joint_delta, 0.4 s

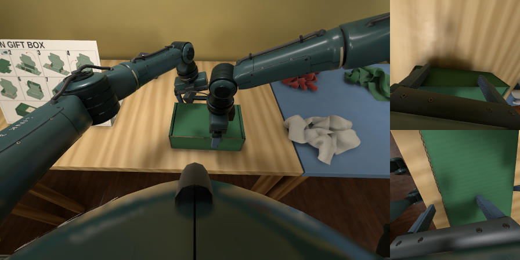R joints 102 20 -121 101 91 -60 -8, 446 -64 85, 10 0 -99, 99 -4 10, 95. L joints 76 -2 -83 33 88 -75 30, 599 -12 63, -2 -25 -97, -5 -97 25, 110. Torso joints 465. Base. Head 0 52. Camera 104 0 526, 62 0 -79, 0 -100 0

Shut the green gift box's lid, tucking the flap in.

R505500499501510499496499 L506499502499502495500500 B500500500 E500499
